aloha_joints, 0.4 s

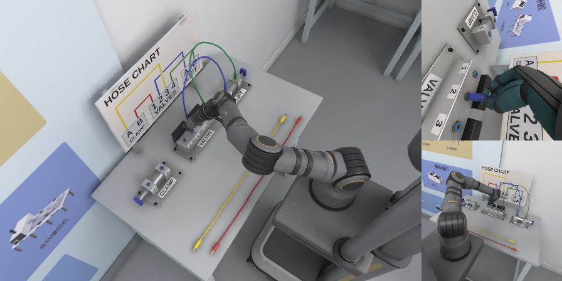R joints -41 66 -64 94 -62 -61 37, 618 29 104, 46 -21 -86, 42 91 0, 1, tips 13 33 104, 20 47 105, 5 45 104. Torso joints 580. Base. Camera 110 510 1152, 33 -38 -86, -82 -56 -7
[-0.712, 1.153, -1.114, 1.647, -1.079, -1.067, 0.644, 0.01, 0.013, 0.033, 0.104, 0.020, 0.047, 0.105, 0.005, 0.045, 0.104, 0.580, 0.000, 0.000, 0.000]

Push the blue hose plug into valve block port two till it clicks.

[-0.696, 1.175, -1.092, 1.637, -1.055, -1.059, 0.624, 0.00, 0.015, 0.050, 0.097, 0.018, 0.037, 0.101, 0.004, 0.038, 0.101, 0.580, 0.000, 0.000, 0.000]
